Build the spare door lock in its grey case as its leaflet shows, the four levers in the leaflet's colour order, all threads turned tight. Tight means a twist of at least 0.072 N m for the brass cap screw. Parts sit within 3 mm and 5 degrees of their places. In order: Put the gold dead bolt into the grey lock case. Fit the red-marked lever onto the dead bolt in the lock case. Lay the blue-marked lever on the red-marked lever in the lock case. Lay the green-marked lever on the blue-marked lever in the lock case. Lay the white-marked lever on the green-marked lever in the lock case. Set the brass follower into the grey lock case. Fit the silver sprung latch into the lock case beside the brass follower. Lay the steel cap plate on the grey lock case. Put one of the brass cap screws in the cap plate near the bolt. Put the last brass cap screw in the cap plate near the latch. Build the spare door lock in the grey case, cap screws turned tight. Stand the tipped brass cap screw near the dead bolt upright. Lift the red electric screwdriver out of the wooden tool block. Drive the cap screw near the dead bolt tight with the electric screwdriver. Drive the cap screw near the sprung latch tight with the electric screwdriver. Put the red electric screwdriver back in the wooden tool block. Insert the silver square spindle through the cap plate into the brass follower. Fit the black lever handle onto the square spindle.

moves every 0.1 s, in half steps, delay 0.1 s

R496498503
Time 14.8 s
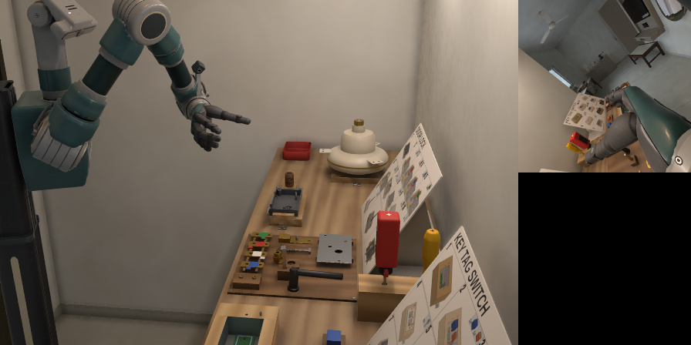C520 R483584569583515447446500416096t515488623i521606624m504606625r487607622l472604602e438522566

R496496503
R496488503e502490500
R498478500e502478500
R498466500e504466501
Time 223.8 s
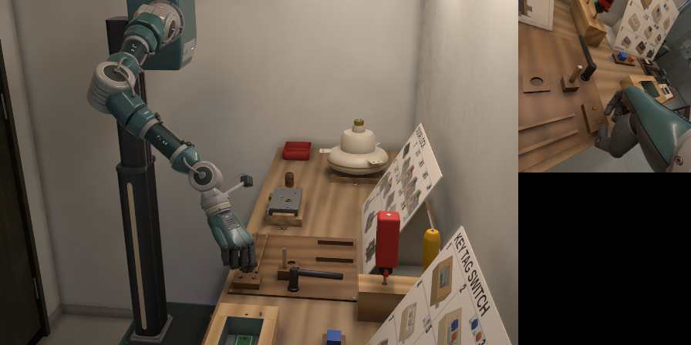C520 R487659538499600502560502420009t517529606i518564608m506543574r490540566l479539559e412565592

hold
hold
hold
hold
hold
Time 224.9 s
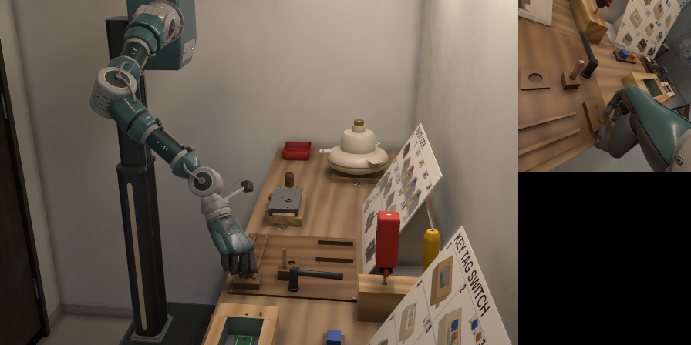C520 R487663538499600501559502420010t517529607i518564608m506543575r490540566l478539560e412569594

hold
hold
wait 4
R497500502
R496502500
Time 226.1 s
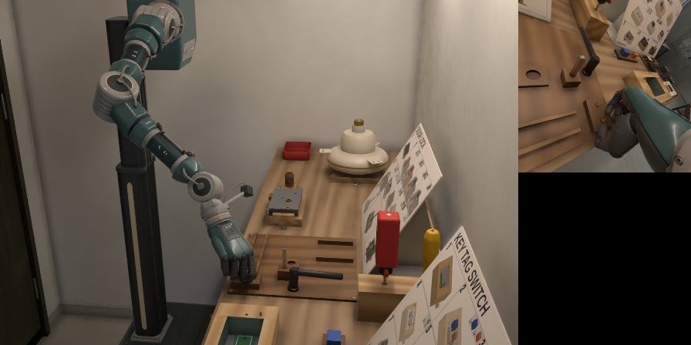C520 R487665538499600501559501420010t517529607i518564607m506543575r490540566l478539560e413571594

Rt500503500i500498501
Rt500505500i500496501
hold
Ri500495500
Ri501495500
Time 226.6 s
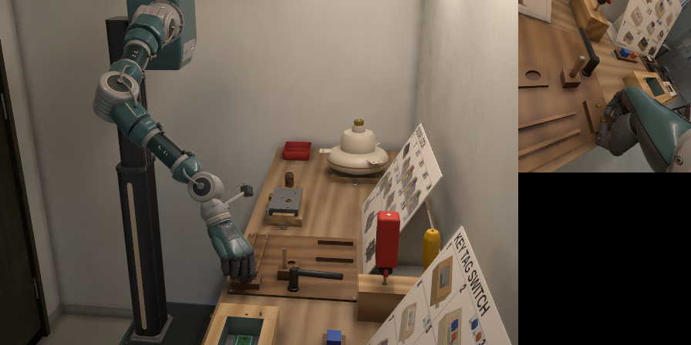C520 R487665538499600501559501420004t517533607i518561608m506543574r490540566l478539560e413571594

Rt500502500
Ri500495501
Rt500503500i500496501
Ri500496501
Rt500499500i500499500
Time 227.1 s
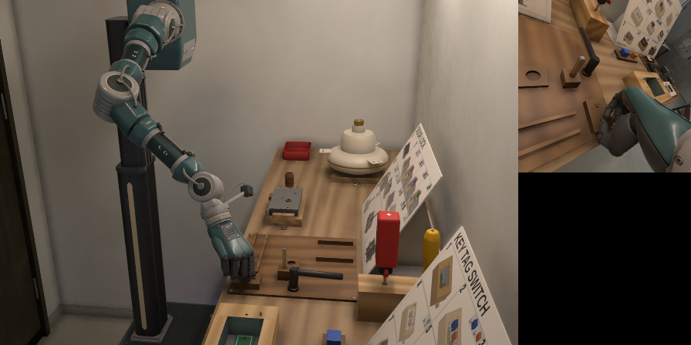C520 R487665538499600501559501420000t517536607i519556608m506543574r490540566l478539560e413571594

Rt501501498i501498498m500500499
Rt501502497i501496497m500500497r500500497l501500497
Rt501503498
Ri500496499m500500497
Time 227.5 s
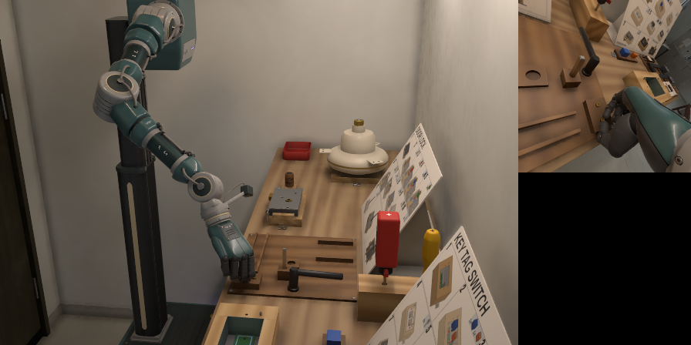C520 R487665538499600501559501420000t517536606i519555607m506543573r490540565l479539559e413571594

Rm500500497r500500497l500500498
Rt501504499m500500497l500500498
Rm500500497r500500497l500500498
hold
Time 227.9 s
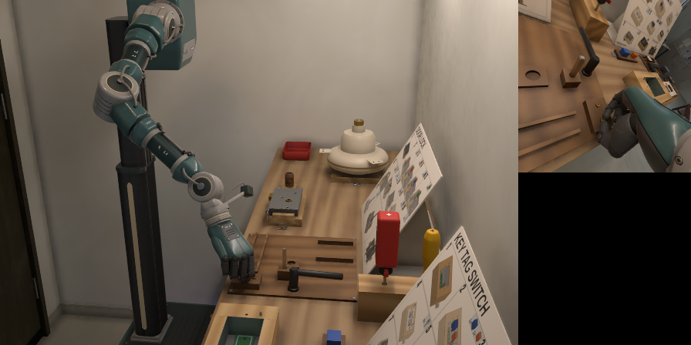C520 R487665538499600501559501420000t517536606i519554607m506543569r491540562l479539556e413571594

Rm500500497r499501498l500501498
R496498505
R498494504
R498490504i501496498m500501498r500501498l500501499
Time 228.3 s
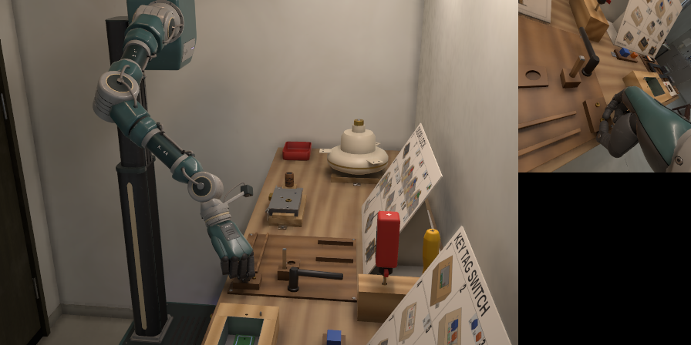C520 R487665538499600501559502420000t518536606i519554608m506543566r490541559l478540553e413571594

R499484505t500503498l500501499
R499482505t500501499i501498499m500501500r500501499
R499482505i500498499m500500502r500500501l501500501
R498482504
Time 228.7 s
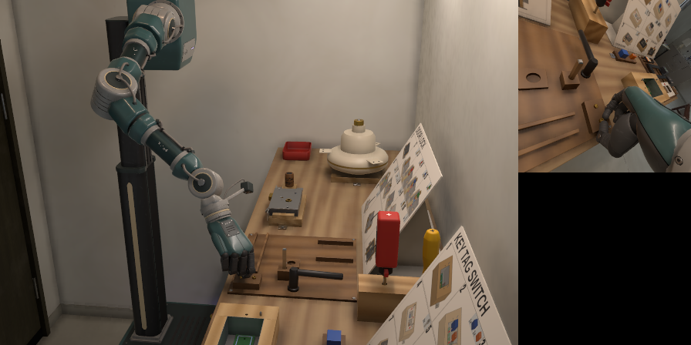C520 R487662538499600501559502420000t517536606i519554608m506544565r490542558l478541552e412569594

R498486504t500503499i500497499r500500502
hold
R498496504
hold
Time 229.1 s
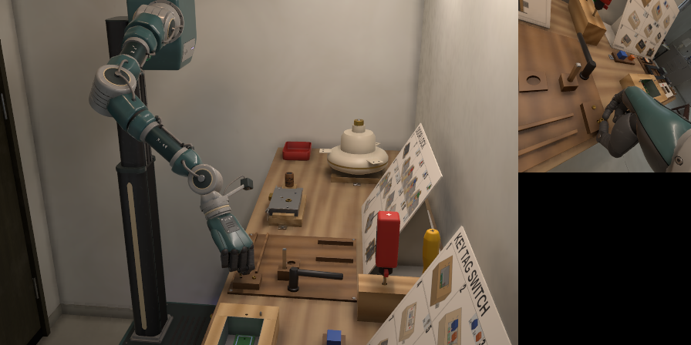C520 R487661538499600501559502420000t517536606i519554608m507544566r490542560l479541554e412566593

hold
R498492504
R497484506500498500500
R500474516500496500500
R503468533502492499500
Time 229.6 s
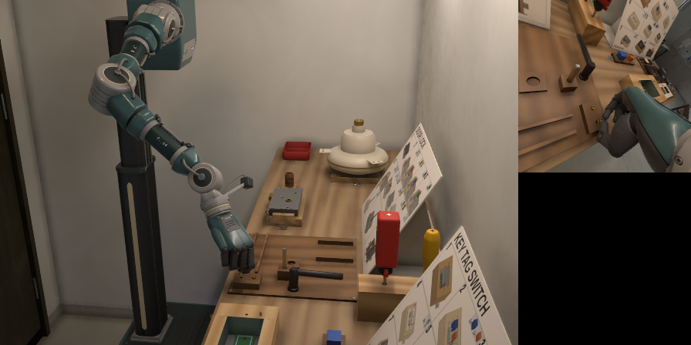C520 R487659538499600501560502420000t517536606i519554608m507544566r490542560l479541554e412565592

R509464560500486500500
R514464584500480500500
R519468605500476500500e504434486
R520474615502474499500i501496498m500500501e507442489
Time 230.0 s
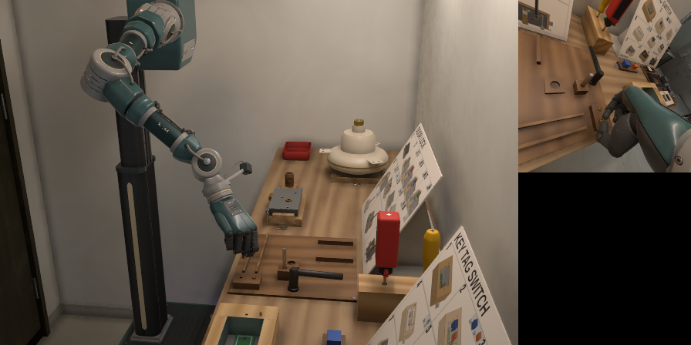C520 R489653548499600501567501426000t517536606i519554608m507544566r490542560l479541554e410555590

R521480620502472499500t501503499i501496497r500500499e503464494
R520482618502474499500t501504498m500500499l500500499e483500503
R520482615502474499500t501505498i501495497m500501498r500501498e482516506
R520484615501474497500t500504498i501496497m500500497r500501498l500500498e491518505
